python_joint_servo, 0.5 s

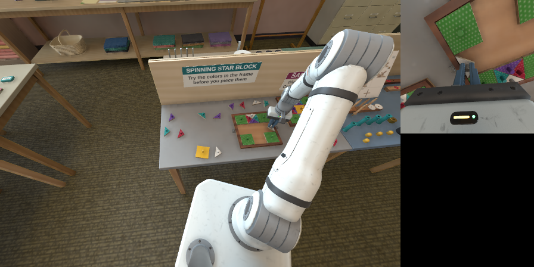R joints 11 44 104 0 32 -12, 583 -97 31, 0 0 -100, -2 100 0, 9. Torso joints 539. Base. Camera -9 168 736, 52 14 -84, 25 -97 0
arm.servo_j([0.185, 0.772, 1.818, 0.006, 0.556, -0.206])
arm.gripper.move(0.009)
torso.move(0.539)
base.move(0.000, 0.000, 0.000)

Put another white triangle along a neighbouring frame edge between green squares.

arm.servo_j([0.188, 0.779, 1.814, 0.008, 0.553, -0.210])
arm.gripper.move(0.022)
base.move(0.000, 0.000, 0.001)
